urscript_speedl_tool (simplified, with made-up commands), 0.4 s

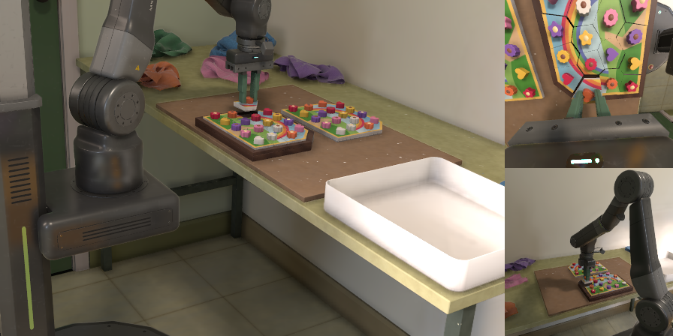R 13 551 1804, 0 100 0, -85 -1 -53, 21. Base. Camera 632, 2 38 92, 100 -4 0

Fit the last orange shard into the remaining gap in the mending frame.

speedl(in_tool([0.002, 0.001, 0.028, 0.00, 0.00, 0.00]), a=5)
rq_move(227)
set_base([0.000, 0.000, 0.000])
